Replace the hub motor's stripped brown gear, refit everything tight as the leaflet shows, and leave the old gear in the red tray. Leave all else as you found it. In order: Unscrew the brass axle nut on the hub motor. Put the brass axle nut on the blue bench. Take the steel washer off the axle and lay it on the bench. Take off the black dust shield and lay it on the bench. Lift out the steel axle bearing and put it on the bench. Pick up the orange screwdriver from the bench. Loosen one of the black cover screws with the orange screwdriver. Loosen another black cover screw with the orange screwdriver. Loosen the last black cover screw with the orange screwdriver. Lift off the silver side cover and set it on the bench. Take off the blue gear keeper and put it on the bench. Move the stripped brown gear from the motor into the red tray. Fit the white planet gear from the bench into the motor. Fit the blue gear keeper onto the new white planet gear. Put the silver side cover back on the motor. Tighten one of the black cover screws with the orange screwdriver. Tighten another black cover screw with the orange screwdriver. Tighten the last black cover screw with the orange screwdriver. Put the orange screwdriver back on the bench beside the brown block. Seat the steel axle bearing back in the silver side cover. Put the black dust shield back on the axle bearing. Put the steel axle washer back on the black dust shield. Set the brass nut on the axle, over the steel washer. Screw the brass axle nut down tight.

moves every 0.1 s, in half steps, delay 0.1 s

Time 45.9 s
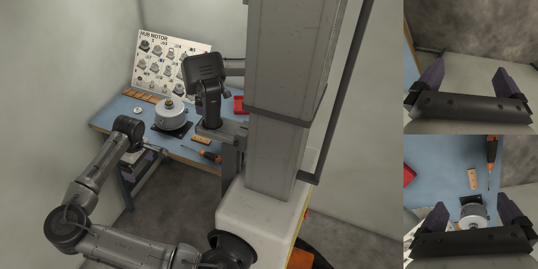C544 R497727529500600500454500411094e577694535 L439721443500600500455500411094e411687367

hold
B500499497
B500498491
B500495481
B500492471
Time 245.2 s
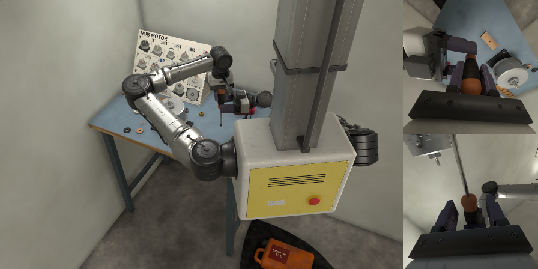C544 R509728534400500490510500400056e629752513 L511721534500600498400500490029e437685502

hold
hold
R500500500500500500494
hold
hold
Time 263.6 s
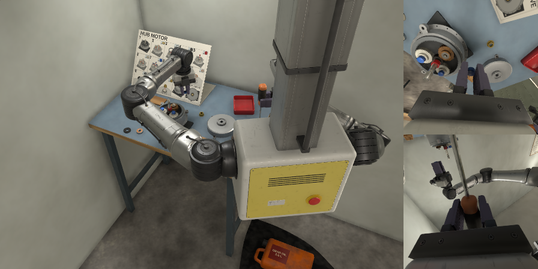C544 R551728538400500490510500400031e660753498 L476744574500600499593500536014e437697503

L584558536501448501500
L580562534500448500500e566526544
L575568533501448499500
L571572532501450499500
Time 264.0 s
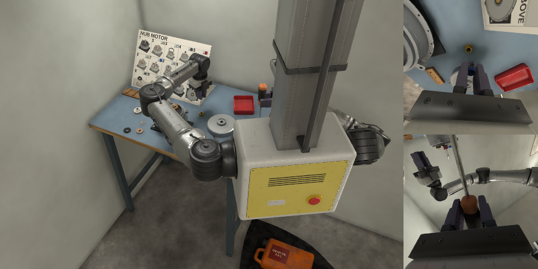C544 R551728538400500490510500400031e660753497 L493756581500600500573500568014e451703512

L565580527500450500500
L553578522501454501500
L535572515501462501500
L516556506500474500500
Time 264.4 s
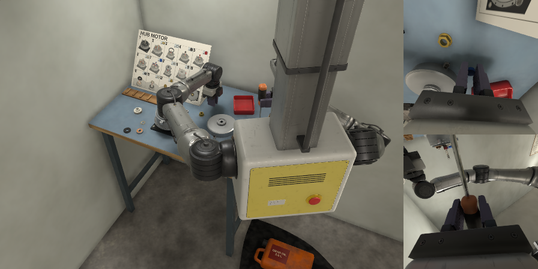C544 R551728538400500490510500400031e660753497 L505773586500600500547500588014e463712517

L504540501
L500526500
L499516501
hold
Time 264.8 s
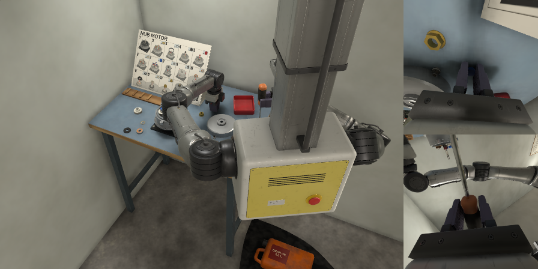C544 R551728538400500490510500400031e660753497 L505779586500600500543500590014e466716517

L500502500
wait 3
L500500500500500500510
hold
hold
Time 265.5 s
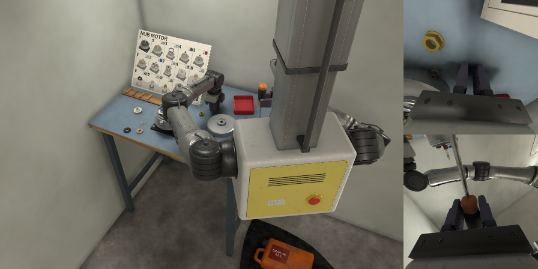C544 R551728538400500490510500400031e660753497 L505779586500600500543500590015e466716517

hold
hold
hold
L500498500
L500494500
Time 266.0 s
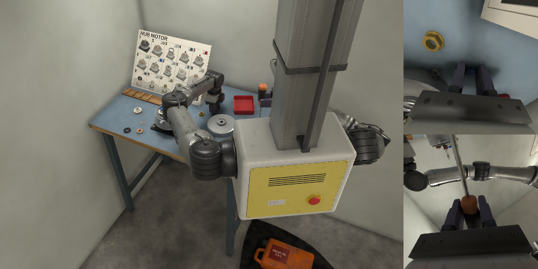C544 R551728538400500490510500400031e660753497 L505779586500600500543500590024e465716517

L500488500e497484503
L499482501e496484502
L496464499e487478499
L490442491500502500500
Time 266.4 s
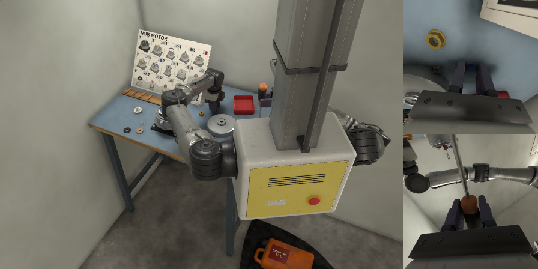C544 R551728538400500490510500400031e660753498 L505775586500600500543500590024e464713517

L476418481500504500500
L463406472500506500500
L456402465
L453402460500504500500
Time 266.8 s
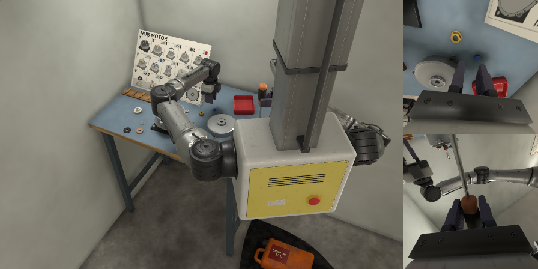C544 R551728538400500490510500400031e660753498 L498757581500600501546500589024e453704513

L451404458499506499500e437448465
L448406459499508499500e443450464
L451418461499506501500e450456463
L460436466499506501500
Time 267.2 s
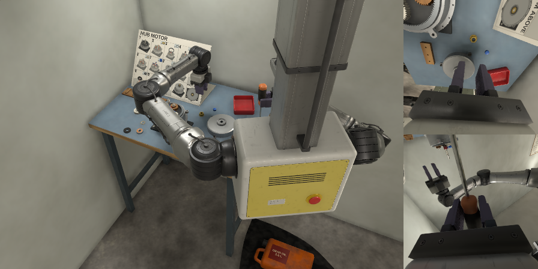C544 R551728538400500490510500400031e660753497 L488737572500600501550499587024e440694506

L473458476
L490478491499502499500
hold
L501500501
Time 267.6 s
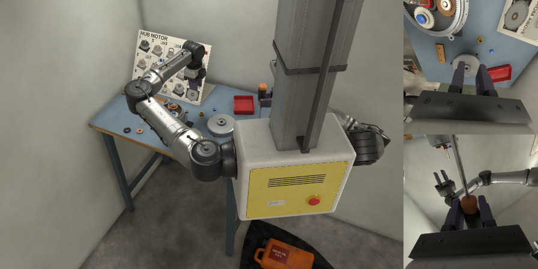C544 R551728538400500490510500400031e660754498 L485732569500600500551500586024e437692503

hold
B502498496
B510494482
B521488463
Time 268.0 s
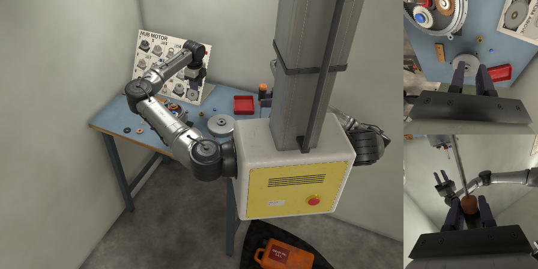C544 R555728539400500494506500400031e663754497 L490732573500600500554500584024e439691507

B530483448
B534481441
B534483443
B528488453
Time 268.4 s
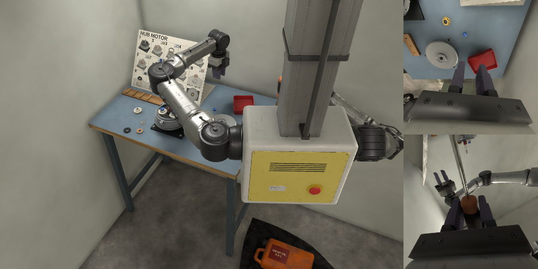C544 R579728552400500508492500400031e679753493 L520732595500600500566500575024e461691538

B517494471
hold
hold
hold
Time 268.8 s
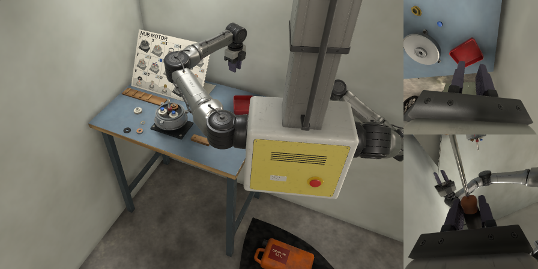C544 R586728555401500513487500401031e684754491 L529732601500600500569500572024e468691547

hold
hold
hold
hold
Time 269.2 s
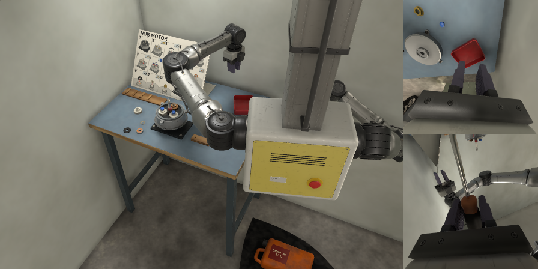C544 R586728555401500513487500401031e684754491 L529732601500600500569500572024e468691547

hold
hold
hold
L480498490500514500510
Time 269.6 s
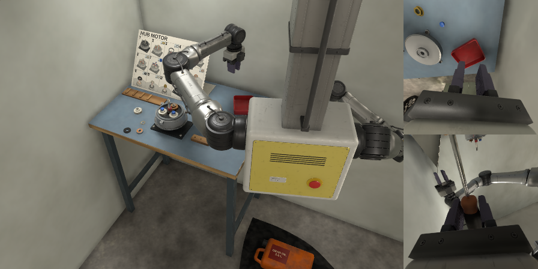C544 R586728555401500513487500401031e684754491 L529732601500600500569500572024e468692547

L457496479500530500500
L430492466500536500500
L414492457500536500500
L404492454500534500500
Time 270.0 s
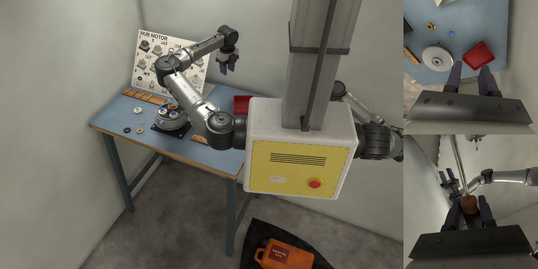C544 R586728555401500513487500401031e684754491 L516730594500600500584500554034e456692540

L403494452500532500500
L403494452500532500500e423496430
L403494452500532500500
L403496452499530501500
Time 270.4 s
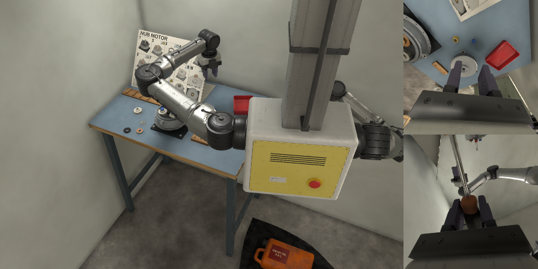C544 R586728555401500513487500401031e684753491 L496729584500600501595499533034e439692525

L403500452499530501500
L406502452500530500500
L404504454500532500500
L404510454499534501500
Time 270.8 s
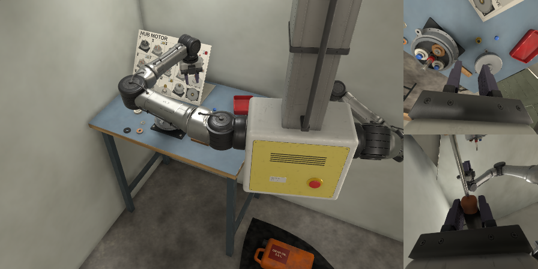C544 R586728555401500513487500401031e684754491 L475729575500600501599500511034e427694509

L409516455499534501500
L426528462500534500500
L444542473500532500500
L470554486500520500500
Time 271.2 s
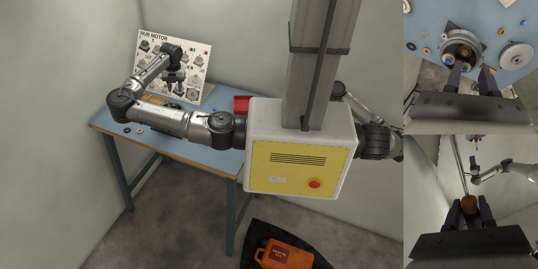C544 R586728555401500513487500401031e684754491 L458737566500600501599500484034e421697495

L490560496500508500500
L500564500
L501562501
L500552500
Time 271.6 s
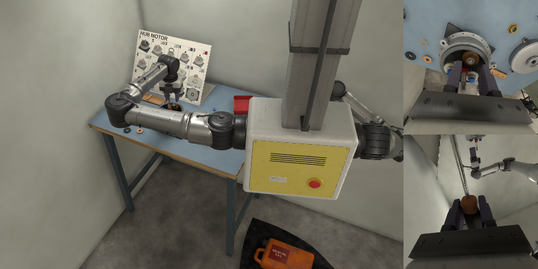C544 R586728555401500513487500401031e684754491 L458750566500600500598500483034e420699494

L500540500
L500528500
L500516500
L500506500
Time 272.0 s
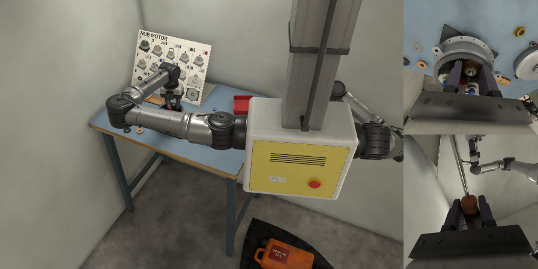C544 R586728555401500513487500401031e684754491 L458755566500600500598500483034e420700494

hold
hold
L500500500500500500466
hold
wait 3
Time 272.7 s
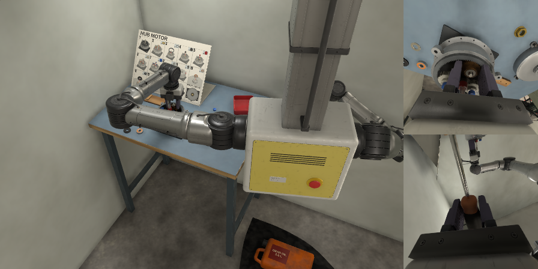C544 R586728555401500513487500401031e684754491 L458755566500600501598500483027e420700494

hold
L500498500
L500492500
L500484500
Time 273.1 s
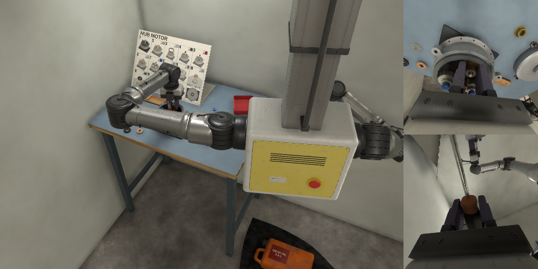C544 R586728555401500513487500401031e684754491 L458755566500600500598500483022e420700494

L500472500
L500460500
L500446500497500500500
L500436500
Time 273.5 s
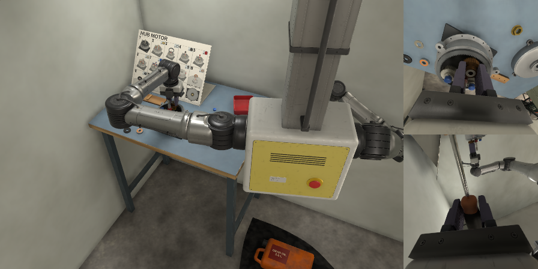C544 R586728555401500513487500401031e684754491 L458748566500600501599500483022e420699493

L500432503500500500500
L504436501
Re499500501 L526454507e508486521
L554478514
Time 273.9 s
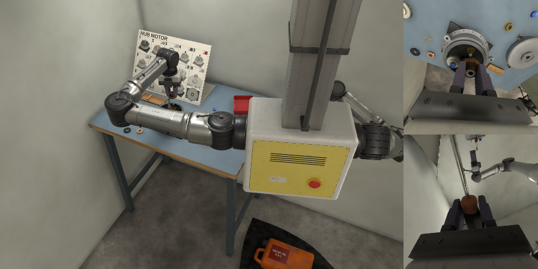C544 R586728555401500513487500401031e684754491 L459734566500600500599500483022e421696495

L583496524
L599510528
L608518530
L606520529
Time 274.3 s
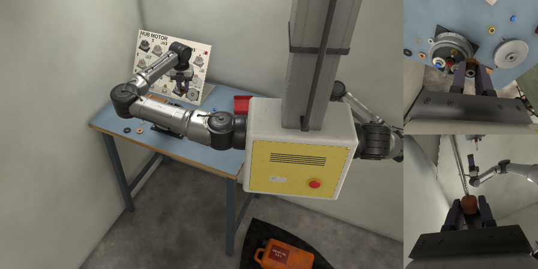C544 R586728555401500513487500401031e684754491 L476734571500600500599500483022e427696509

L605522530e550500578
L603524529e556500575
L603528529e562500575
L603530529
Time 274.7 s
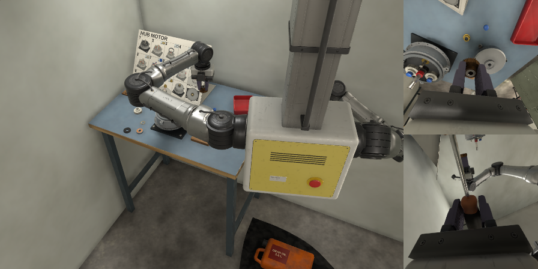C544 R586728555401500513487500401031e684754491 L498739577500600500599500483022e439696525

L603532529
L602536528
L600538526
L599544525
